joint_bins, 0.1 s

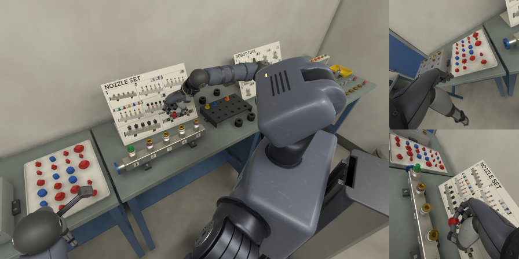R joints 92 56 -82 119 69 -71 47, 518 -174 161, 0 0 -100, 94 33 0, 4, tips 18 33 106, 19 59 108, 6 45 64, -10 42 58, -22 41 52. L joints 23 64 4 121 63 -93 26, 471 389 168, 0 0 -100, -100 0 0, 96, tips 15 12 123, 21 -106 124, 4 -106 125, -13 -107 122, -28 -104 102. Torso joints 646. Base. Camera 56 359 761, 39 -60 -70, -83 -56 1

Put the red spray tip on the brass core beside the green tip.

129 114 126 123 124 124 137 0 128 128 128 128 128 128 128 128 128 128 128 128 128 128 128 128 128 128 128 128 128 128 255 128 128 128 128 128 128 128 128 128 128 128 128 128 128 128 128 128 128 128
